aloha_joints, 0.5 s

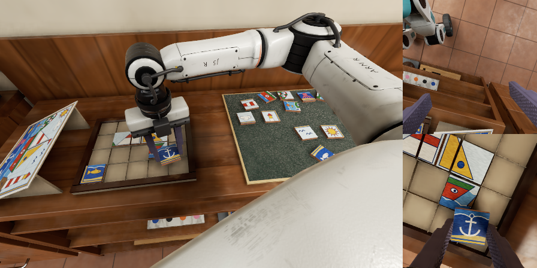R joints 90 30 -91 106 -90 89 84, 421 -94 59, -1 0 -100, -15 -99 0, 55. L joints 167 77 -127 121 -56 115 -134, 280 359 284, 0 0 -100, 0 100 0, 128. Torso joints 362. Base. Head -30 50. Camera 137 -38 466, 56 -32 -77, -50 -87 0
[2.918, 1.343, -2.225, 2.106, -0.982, 2.003, -2.341, 1.00, 1.569, 0.522, -1.596, 1.842, -1.574, 1.551, 1.470, 0.43, 0.362, 0.000, 0.000, 0.000, -0.522, 0.871]

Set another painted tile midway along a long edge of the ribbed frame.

[2.921, 1.335, -2.222, 2.098, -0.974, 2.007, -2.341, 1.00, 1.562, 0.221, -1.607, 1.577, -1.574, 1.529, 1.746, 0.35, 0.358, 0.000, 0.000, 0.000, -0.519, 0.870]
